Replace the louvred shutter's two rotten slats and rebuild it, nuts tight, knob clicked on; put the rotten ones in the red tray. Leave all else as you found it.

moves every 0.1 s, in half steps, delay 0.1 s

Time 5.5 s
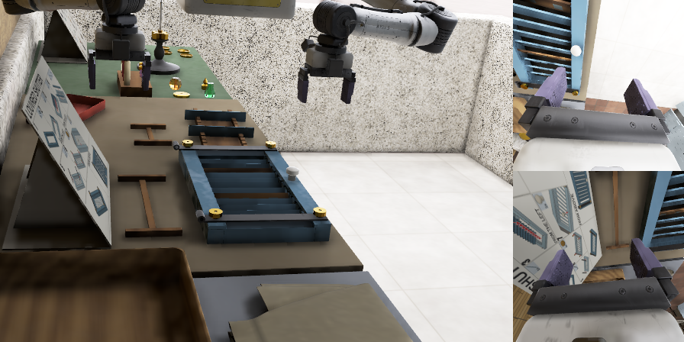C521 R436591590500600500597500525094e372553640 L545598625500600500597500525094e611558673

hold
R500496500 L500496500
R500484500e500484500 L500484500e500484500
R500468500e500468500 L500468500e500468500
R500454498e500456500 L500454498e500456500
R500446500e500452500 L500446500e500452498
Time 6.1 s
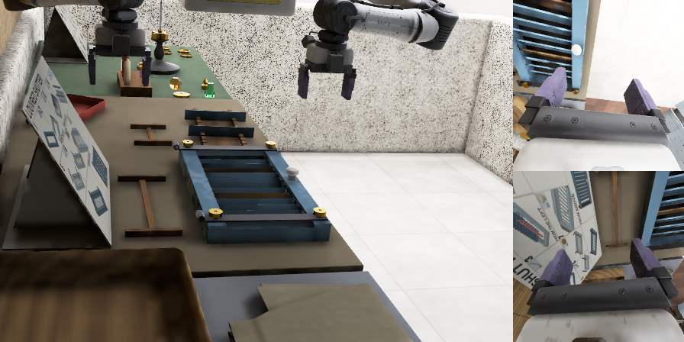C521 R436588590500600500597500525094e372550640 L545594626500600500597500525094e611555673

R500446500e500452498 L500446500e500450498
R500454500e500456500 L500454500e500454500
R500456500e500456500 L500456500e500456500
R500458500e500456500 L500456500e500456500
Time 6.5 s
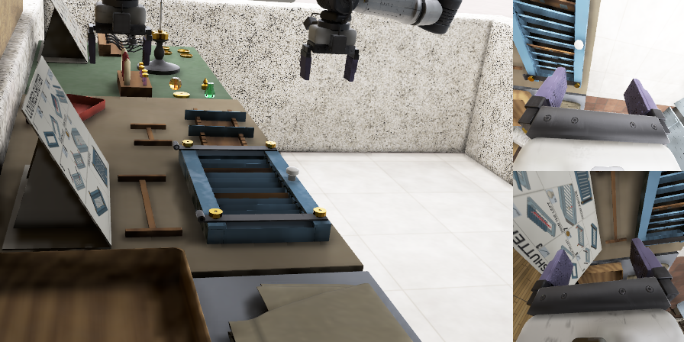C521 R436577590500600500597500525094e372540640 L545584625500600500597500525094e611545673

R500456500e500456500 L500456500e500456500
R500458500e500456500 L500458500e500458500
R500458500e500458500 L500460500e500458500
R500462500e500460500 L500462500e500460500
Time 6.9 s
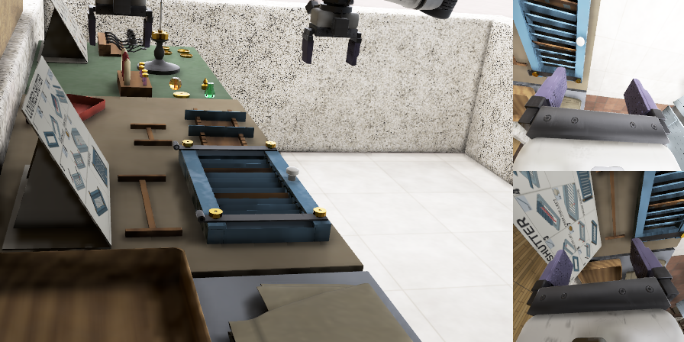C521 R436567590500600500597500525094e372529640 L545574625500600500597500525094e611534673

R500468500e500462502 L500468500e500464502
R500480500e500472502 L500480500e498474502
R500494500
hold
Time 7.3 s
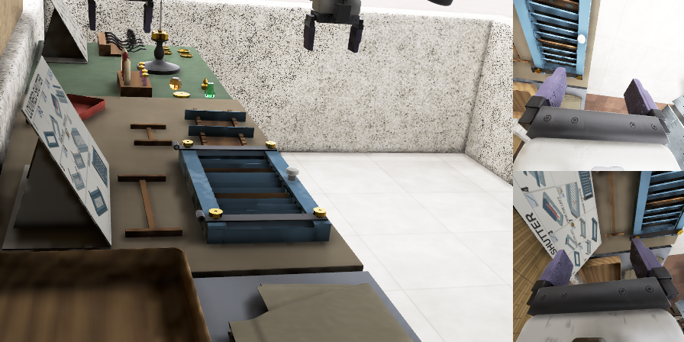C521 R436562590500600500597500525094e372523640 L545568625500600500597500525094e611529673

hold
hold
R502500502 L500502502500502500500
R510514515 L500520512500512500500
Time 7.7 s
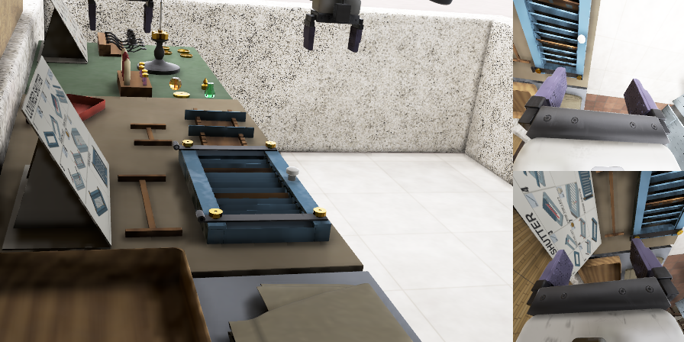C521 R436562590500600500597500525094e372523641 L545568625500600500597500525094e611529673

R522532529500500500460 L498542529500524500460
R535556550500500500460 L496570547500540500460
R547572564500500500460 L496590559500552500460
R554582573 L497606569500560500460
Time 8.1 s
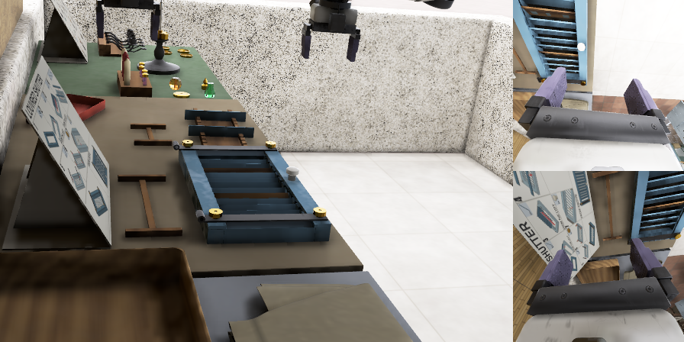C521 R440568595500600500597500525094e372526641 L545576630500600500600500509092e612532676

R559586577500500500462 L496610573500562500460
R559588577 L494612573500564500460e507536535
R559586577 L493610572500562500460e504532530
R559586577 L495604567500560500460
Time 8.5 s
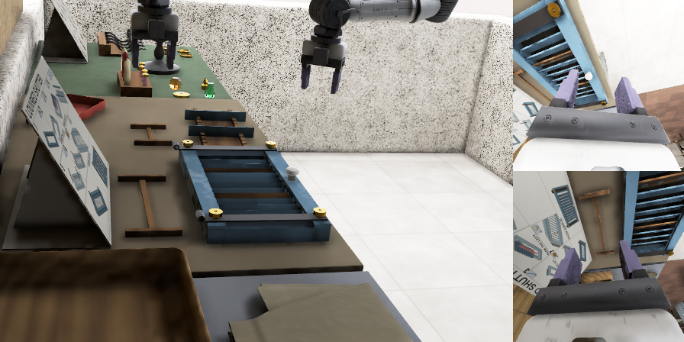C521 R453588613499600500597501524053e378540643 L544602647500600500592500460051e614542685

R559588579 L496594563500556500462
R557588579 L498572549500542500500
R557586577e542560515 L498548533500528500500
R554580571 L498522514500514500500
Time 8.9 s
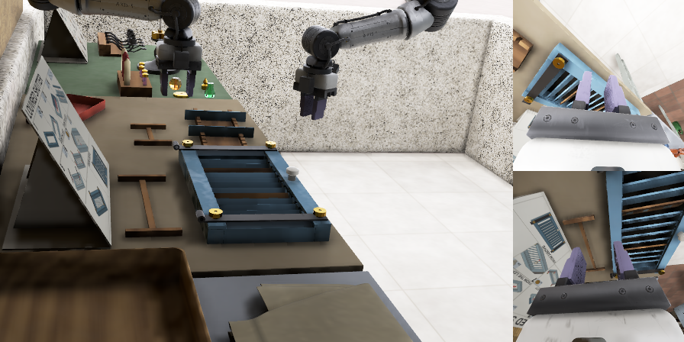C521 R463604627499600500597501524046e384550645 L543618658500600500574500433020e614547689

R549572564
R537556550 L500500500
R525538533
R512518515
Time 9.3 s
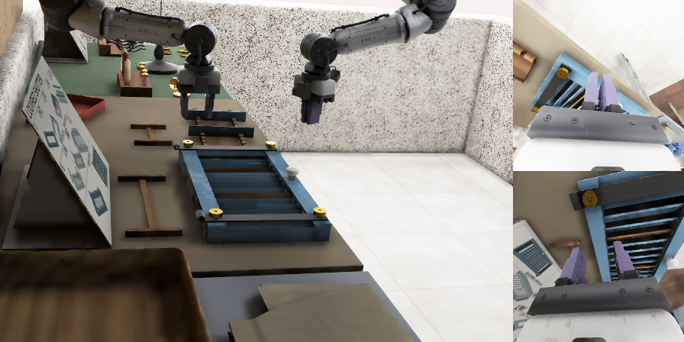C521 R474619641499600500597501524046e394562649 L543621660500600500570500428007e613548690

hold
R500500500
hold
hold
B500500498
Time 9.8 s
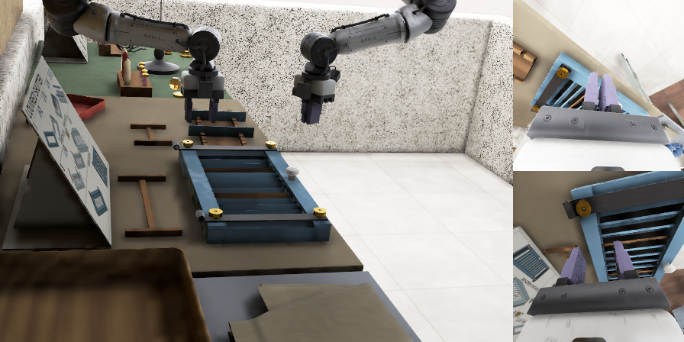C521 R475621642499600500597501525046e395563650 L543621660500600500570500428007e614548690

B501500494
B501500490
B501500486
B502500482
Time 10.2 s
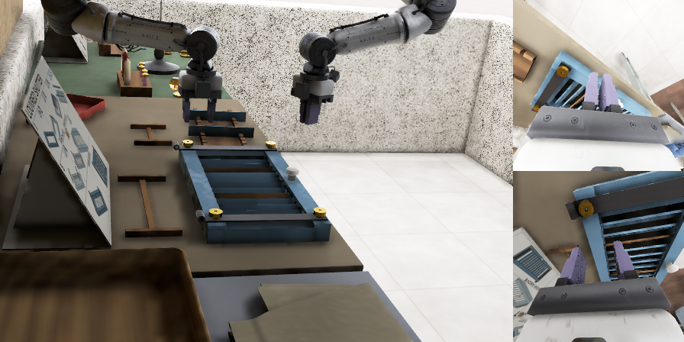C521 R473621642499600500597501523046e394563651 L541621658500600500568500427007e613548688

B503500477
B504500473
B504500469
L500500500 B505500465
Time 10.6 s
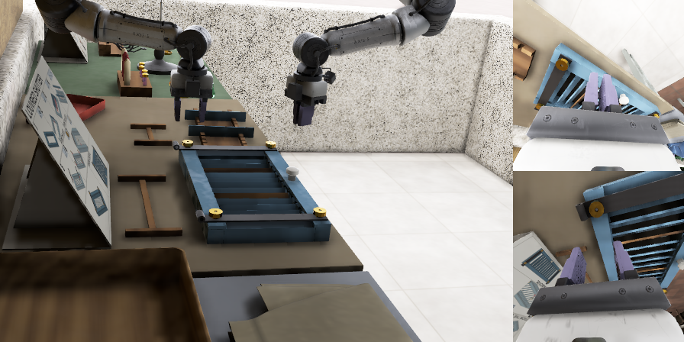C521 R467621642499600500599501516046e389563656 L537621654500600500563500423007e610548679

B507501461
B508501457
B510501453
B511502450
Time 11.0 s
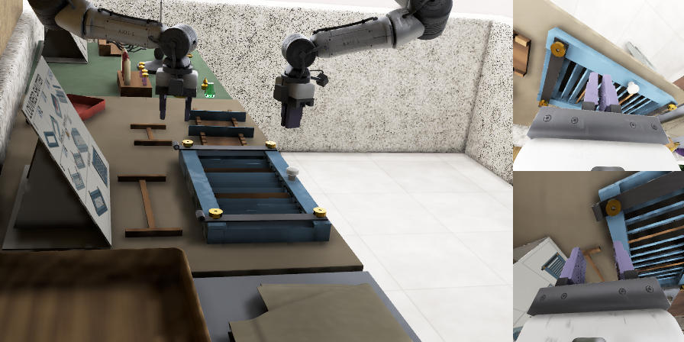C521 R459621642500600500600500505046e382563665 L529621646501600500554500416007e605548663

B513503446
B515504443
B517505440
B519507436
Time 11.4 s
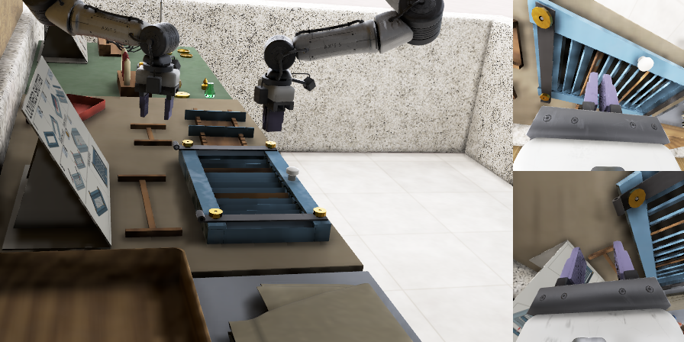C521 R445621643499600500599501487046e374563680 L515621634500600500538500408007e592548635

B521508433
B524510430
B526513427
B527516425
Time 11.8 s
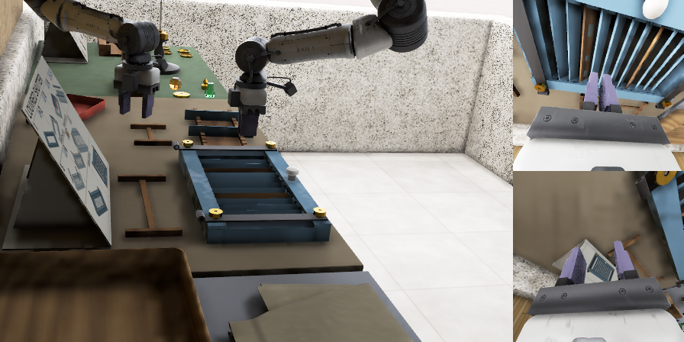C521 R435621643499600500595501470046e371563690 L502621622500600500522500402007e580548614

B528518423
B530521420
B531525417
B531529416
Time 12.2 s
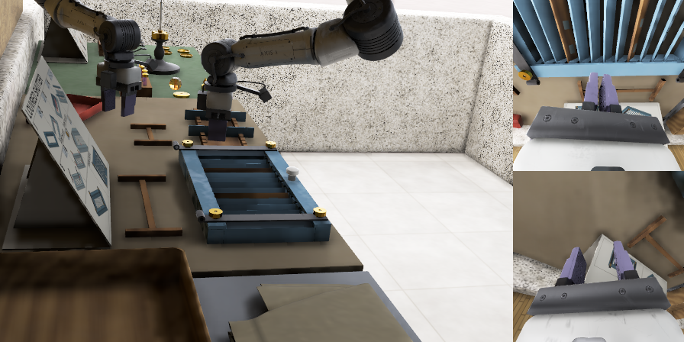C521 R423621644499600500585501447046e373563707 L483621607500600500496500400007e554548577

B531532414
B531535413
B530539412
B528543410
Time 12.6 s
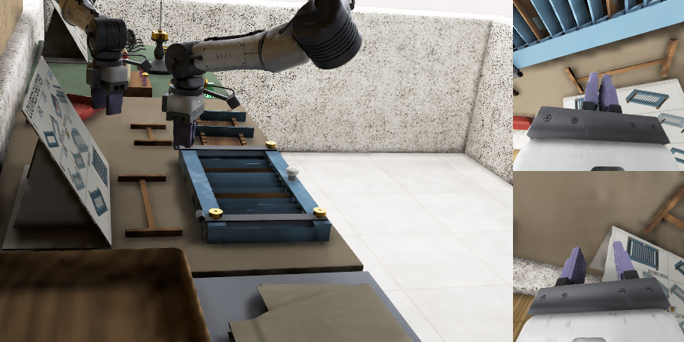C521 R418621645499600500571501430046e381563716 L468621596500600500475500403007e534548555

B526546409
B524548408
B521551408
B518553407
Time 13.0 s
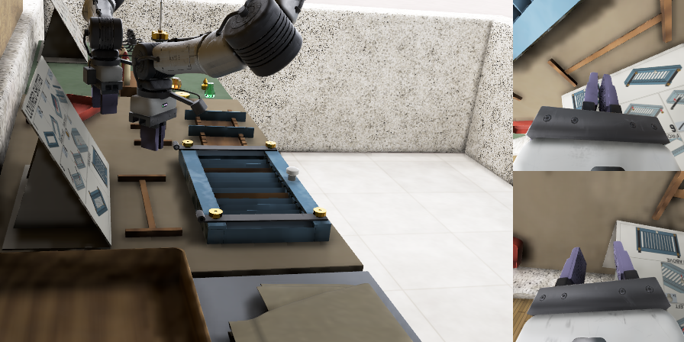C521 R417621647500600500551500414046e399563725 L453621586500600500451500413007e505548529

B515555407
B511555407
B507555407
B503554408
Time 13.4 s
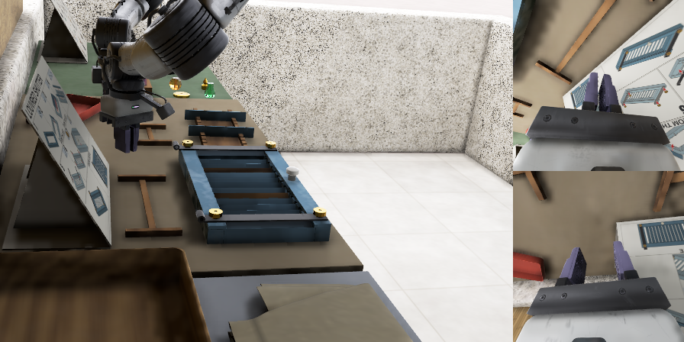C521 R423621648500600500526500403046e425563728 L441621580500600500429500429007e476548511

B499553408
B496552409
B493550410
B490547411
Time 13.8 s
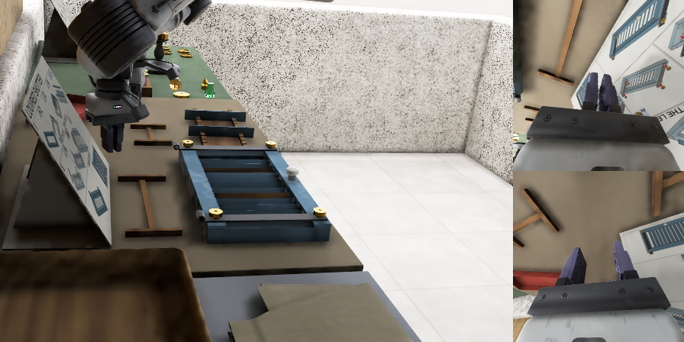C521 R434621650500600501500501400046e457563726 L434621579500600500413500450007e449548504

B488544412
B486541414
B484538416
B483534418
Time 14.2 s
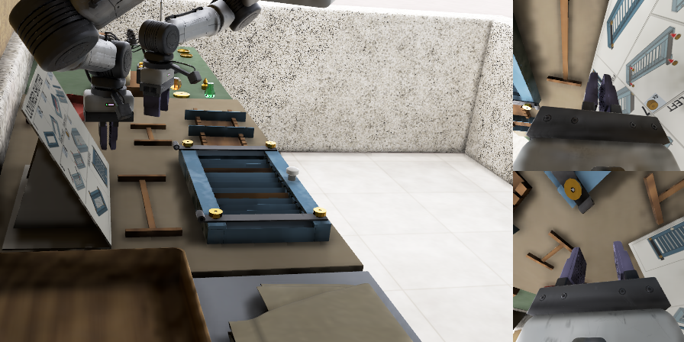C521 R452621651500600501472500404046e499563716 L433621583500600499403500476007e423548507

B483531420
B483527421
B482524424
B483520427
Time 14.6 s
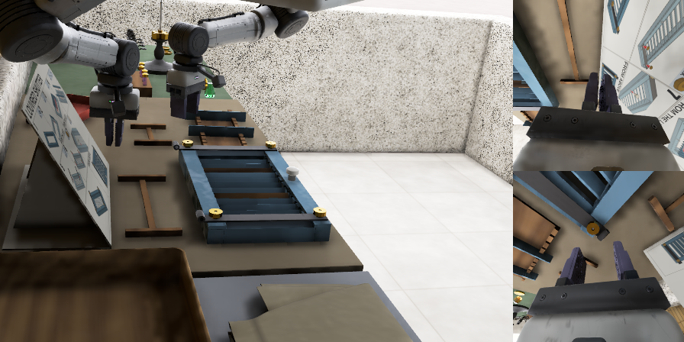C521 R467621652500600500454500411046e522563708 L435621589500600499400500496007e412548515

B484518430
B485515433
B486512436
B487510439
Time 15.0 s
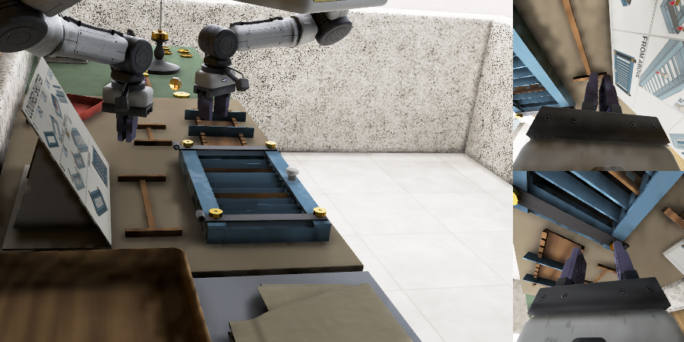C521 R486621652500600500435500424046e556563693 L441621599500600499402500518007e401548533

B489508442
B490507446
B492505449
B493504453
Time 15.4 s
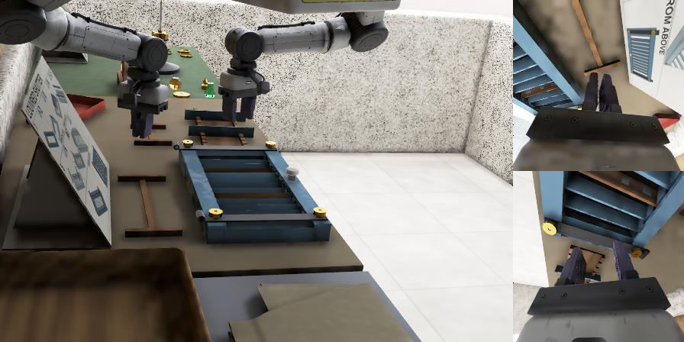C521 R499621653500600500425501434046e572563684 L447621606500600500405500531007e398548545

B494503456
B495502460
B496502465
B496502469
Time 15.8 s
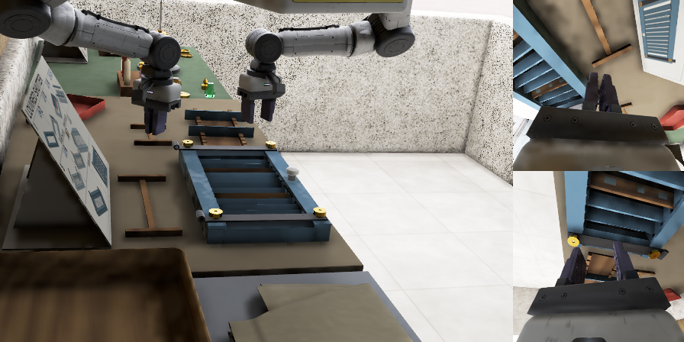C521 R511621653500600500418501443046e587563675 L453621613500600500410500543007e397548559

B497501473
B498500477
B499500481
B499501485
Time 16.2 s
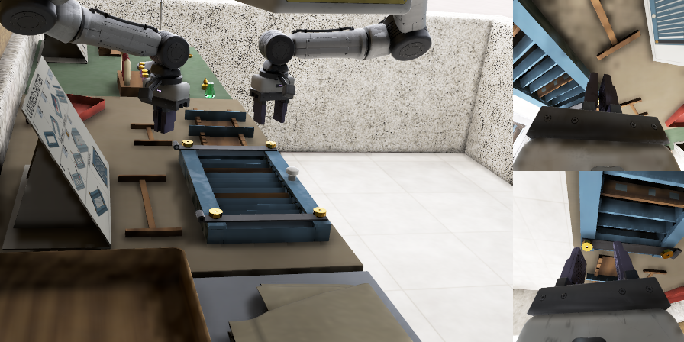C521 R517621653500600500414501449046e596563669 L457621618500600500413500549007e397548568

B499501489
B499500493
hold
hold
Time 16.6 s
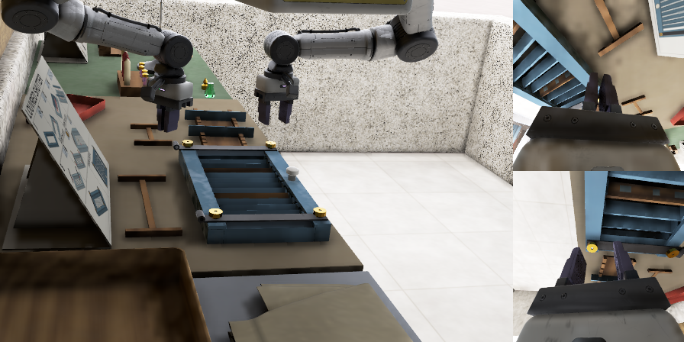C521 R520621653500600500412501452046e599563666 L459621619500600500415500552007e397548572

hold
hold
hold
B498500502
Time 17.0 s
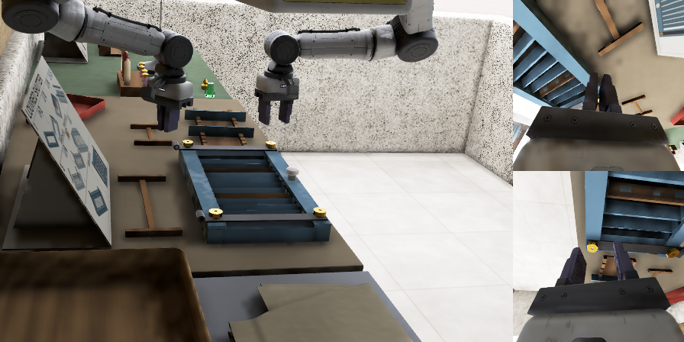C521 R520621653500600500412501452046e599563666 L458621619500600500415500552007e397548572

B489503510
B477507520
B470508525
B476507520
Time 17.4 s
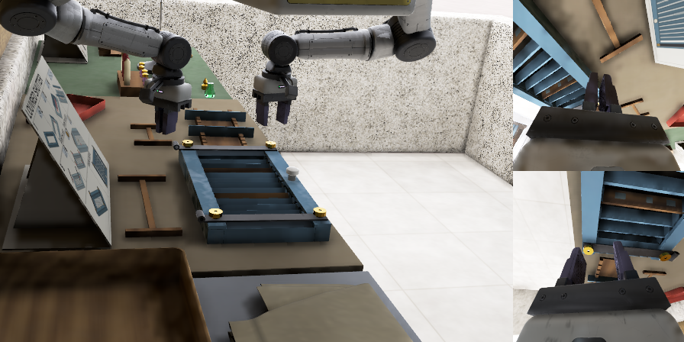C521 R517621645500600500415500448046e597563662 L457621608500600499412500548007e399548559

hold
hold
hold
hold
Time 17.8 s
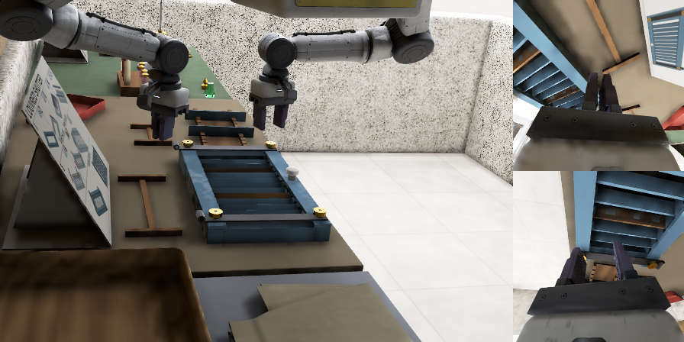C521 R517621642500600501415501447046e595563660 L457621605500600500411500546007e400548553

hold
hold
hold
hold
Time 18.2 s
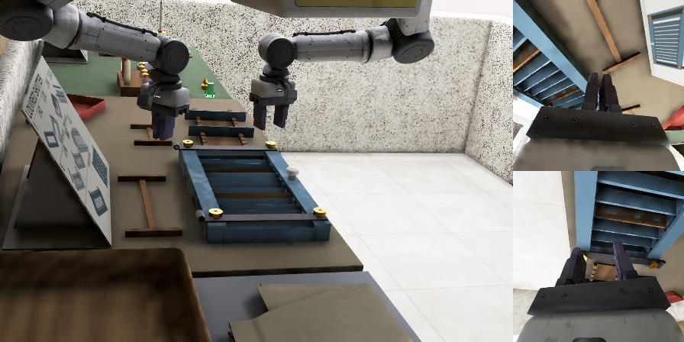C521 R517621642500600501415501447046e595563660 L458621605500600500411500547007e400548554

hold
L523502486500508500500
L550502471500516500500
L586504451500528500500
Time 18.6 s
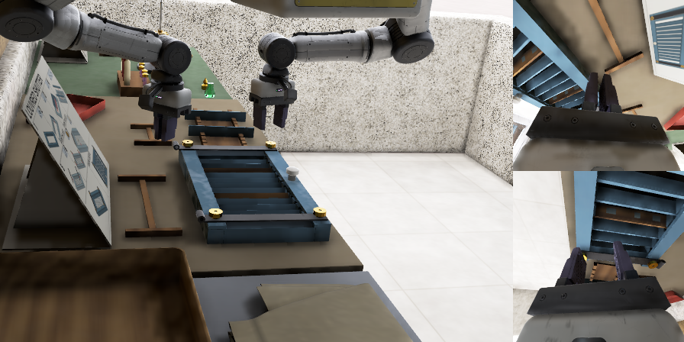C521 R517621642500600500415501447046e595563660 L462621602500600500414500551007e401550555

R503500496 L609506441500536500500
R509502483500506500500 L622508431500540500500e552550536
R521506465500512500500 L625506429500542500500e562552540
R534510439500522500500 L625506427500542500500e574556542
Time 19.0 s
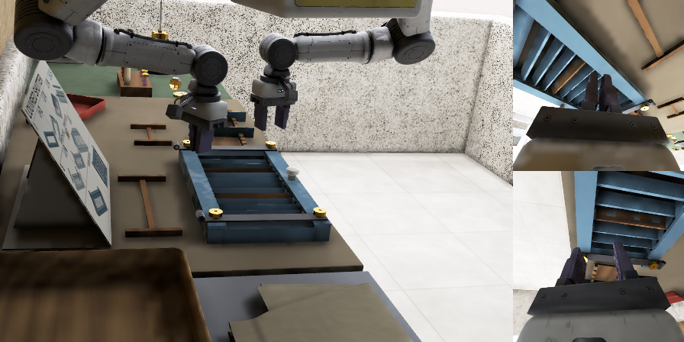C521 R519621639500600500413501450046e597564658 L486622589499600500431500573007e411559561

R543510420500528500500 L627506426500542500500e586560540
R547512411500532500500 L627506426500542500500e596562540
R546516413500532502500 L627506428498542498500e605558536
R537526430498526502500 L620508433498542500500e610552532
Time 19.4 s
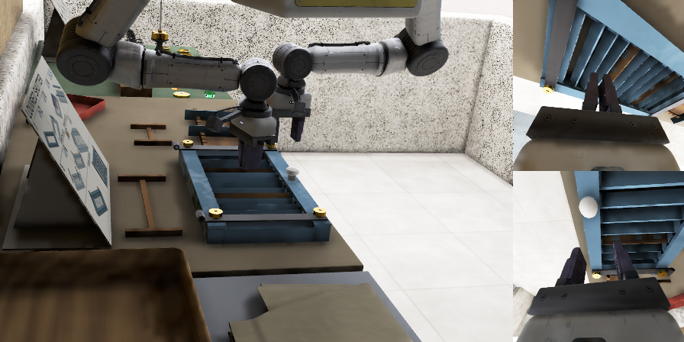C521 R527623624500600501406501467046e602568652 L508624575499600500453499588007e425569567

R525532450498516500500 L611510437500540500500e609542526
R513536474500508500500 L584522452500530500500
R504534489 L555534467500518500500
R500522498 L528544483
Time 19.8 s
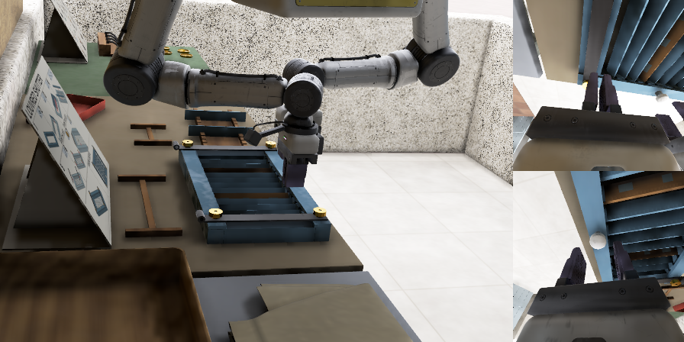C521 R532630615500600500403500477046e607572644 L529627564499600500476500597007e446578572

L514544492
L502528498
hold
L500500500
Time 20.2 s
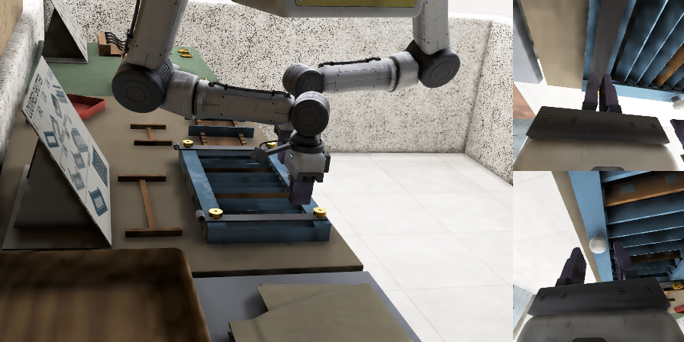C521 R531632615500600500403500477046e607572643 L531634562499600500477500597007e451580570

L500500500
R500502500 L500504500
R500516502 L500516502
R500530502 L499530504
R500536502 L497532504
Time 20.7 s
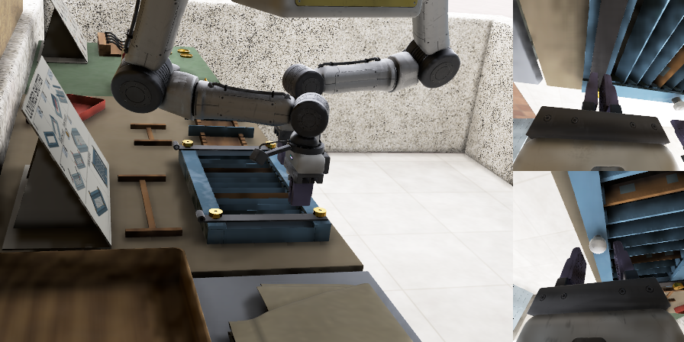C521 R531633615500600500403500477046e607572643 L532635562500600500477500597007e451580570

R500536502 L497526504
R500532500 L499520504
R500526500 L500516502
R502514500 L500510500
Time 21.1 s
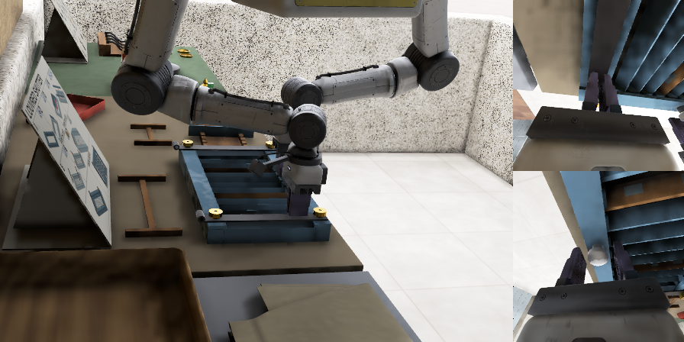C521 R531640615500600500403500477046e606574641 L531641563500600500477500597007e451581569

hold
R500500500
R500500500500500500460
R500500500500500500460
R500500500500500500460
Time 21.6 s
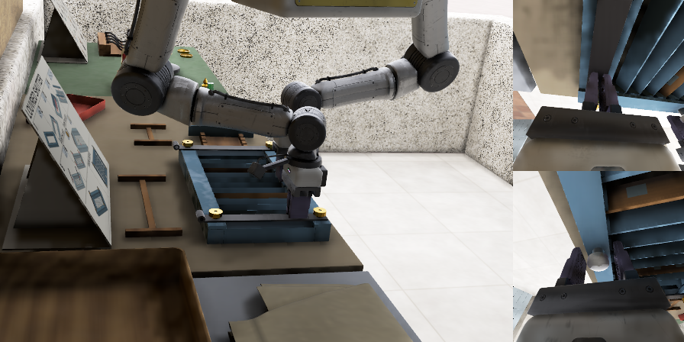C521 R531642615500600500403500477046e606574641 L531642563500600500477500597007e451581568

hold
hold
R500500500500500500461
hold
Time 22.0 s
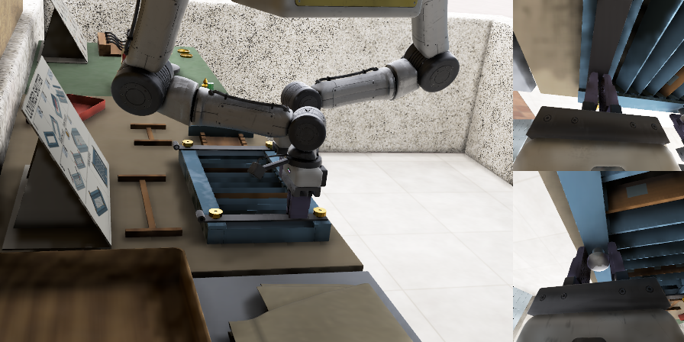C521 R531642615500600500403500477029e606574641 L531642563500600500477500597007e451581568

hold
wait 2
R500490500
R500478500
R500472500
